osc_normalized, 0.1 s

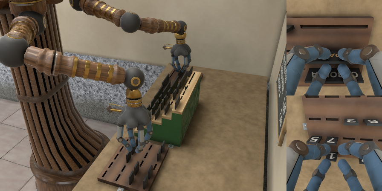R 683 -538 132, 5 -15 -99, 77 64 -6, 28, tips 0 -24 179, 24 0 179, 0 24 178, -24 0 179. L 710 367 60, 7 -1 -100, -64 76 -5, 27, tips 0 24 179, 24 0 179, 0 -23 178, -24 0 179. Base. Camera 971 -1360 880, -25 82 -51, 96 29 -1

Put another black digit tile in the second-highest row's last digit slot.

[0.008, -0.122, -0.075, -0.005, 0.001, 0.001, 0.71, 0.000, 0.000, 0.000, 0.000, 0.000, 0.000, 0.000, 0.000, 0.000, 0.000, 0.000, 0.000, 0.000, 0.000, 0.000, 0.000, 0.000, 0.000, 0.72, 0.000, 0.000, 0.000, 0.000, 0.000, 0.000, 0.000, 0.000, 0.000, 0.000, 0.000, 0.000, 0.000, 0.000, 0.000]
